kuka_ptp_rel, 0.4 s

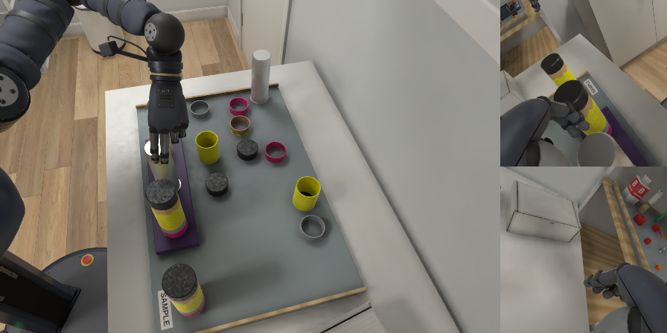R joints 90 57 -68 130 69 -95 68, 464 -197 253, 0 0 -100, 100 0 0, 96, tips 15 -12 123, 21 106 124, 4 106 125, -13 107 122, -28 104 102. L joints 40 99 -35 125 130 -68 -41, 330 301 205, -15 -7 -99, -37 93 0, 65, tips 15 -7 124, 24 -87 126, 6 -87 125, -10 -42 59, -22 -40 54. Torso joints 624. Base. Camera 604 -95 772, -11 56 -83, 98 22 2

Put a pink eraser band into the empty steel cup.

R: PTP_REL {A1 0.00, A2 0.19, A3 0.08, A4 0.16, A5 0.07, A6 0.04, A7 0.00}
L: PTP_REL {A1 -0.43, A2 -10.63, A3 4.27, A4 -15.42, A5 -7.14, A6 -8.46, A7 5.08}
L: GRIP(67.8)
L: SET_ring({ring_x 0.1, ring_y 0.8, ring_z 4.9})
L: SET_little({little_x 0.1, little_y 0.6, little_z 4.0})
